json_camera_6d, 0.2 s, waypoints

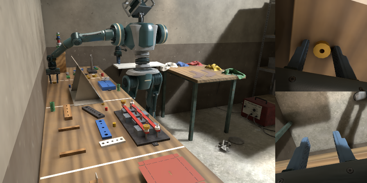R -208 -313 2267, -1 96 29, 38 27 -88, 44. L -735 -84 1846, -1 95 30, 93 -11 36, 44. Base. Camera 1344, 1 -95 -30
{"right": {"position": [-0.208, -0.313, 2.267], "rotation": [0.925, -0.105, 0.365, 0.380, 0.271, -0.884], "gripper": 0.044}, "left": {"position": [-0.735, -0.084, 1.846], "rotation": [-0.376, -0.283, 0.882, 0.927, -0.107, 0.361], "gripper": 0.044}, "base": [0.000, 0.000, 0.000]}

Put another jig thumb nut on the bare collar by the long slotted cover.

{"right": {"position": [-0.208, -0.314, 2.267], "rotation": [0.925, -0.105, 0.365, 0.380, 0.271, -0.884], "gripper": 0.044}, "left": {"position": [-0.735, -0.084, 1.846], "rotation": [-0.376, -0.283, 0.882, 0.927, -0.107, 0.361], "gripper": 0.004}, "base": [0.000, 0.000, 0.000]}
